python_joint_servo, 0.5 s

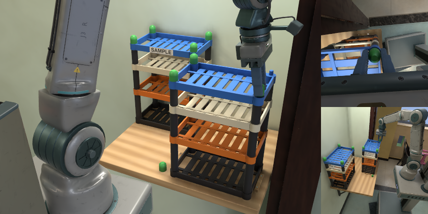R joints 17 12 -30 106 -3 58 52, 353 -332 1109, -1 -17 -98, -100 10 0, 24. Torso joints 524. Base. Camera -438 -396 1473, 81 33 -47, 37 -93 -3
arm.servo_j([0.288, 0.213, -0.516, 1.848, -0.051, 1.008, 0.905])
arm.gripper.move(0.024)
torso.move(0.524)
base.move(0.000, 0.000, 0.000)

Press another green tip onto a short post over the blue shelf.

arm.servo_j([0.294, 0.233, -0.514, 1.866, -0.041, 0.976, 0.899])
arm.gripper.move(0.000)
torso.move(0.523)
